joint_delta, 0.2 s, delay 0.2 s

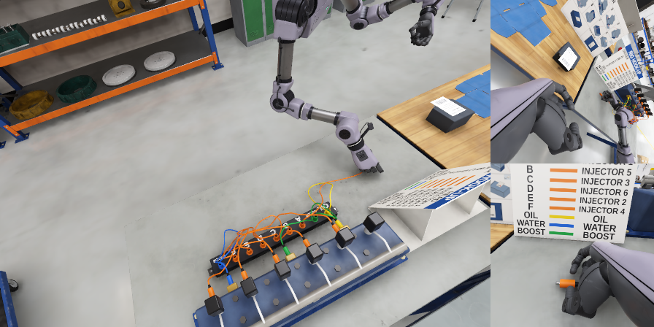R joints -5 15 96 5 -49 64, 498 -361 10, 33 41 -85, 68 -73 -8, 12, tips 16 27 108, 23 65 109, 5 43 74, -11 40 66, -27 38 60. L joints 20 31 108 92 -101 69, 455 201 274, -49 -85 -18, -67 23 70, 13, tips 16 -27 108, 23 -66 110, 5 -44 74, -11 -40 66, -27 -38 59. Torso joints 500. Base. Camera 435 -1110 893, -40 46 -79, 85 51 -13

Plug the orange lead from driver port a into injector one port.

R505493473494522497501t500499500i500500500m500500500r500500501l500500500 L500501500500500500499t500500500i500500501m500500500r500500499l500500499 B500500500
